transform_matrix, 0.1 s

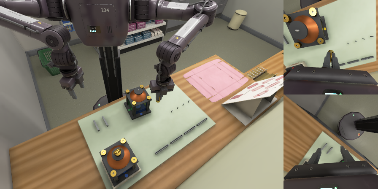R 390 -123 237, 0 0 -100, -94 33 0, 65. L 428 288 199, 0 0 -100, -8 100 0, 5. Base. Camera 888 112 818, -62 11 -78, 10 99 6
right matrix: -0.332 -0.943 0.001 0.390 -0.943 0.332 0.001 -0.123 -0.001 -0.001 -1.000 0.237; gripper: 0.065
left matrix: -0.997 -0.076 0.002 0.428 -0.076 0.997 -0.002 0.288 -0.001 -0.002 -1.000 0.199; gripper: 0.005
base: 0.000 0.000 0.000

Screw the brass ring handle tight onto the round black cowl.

right matrix: -0.332 -0.943 0.003 0.390 -0.943 0.332 0.002 -0.123 -0.003 -0.002 -1.000 0.237
left matrix: -0.979 -0.205 0.001 0.402 -0.205 0.979 -0.003 0.245 0.000 -0.003 -1.000 0.226; gripper: 0.000
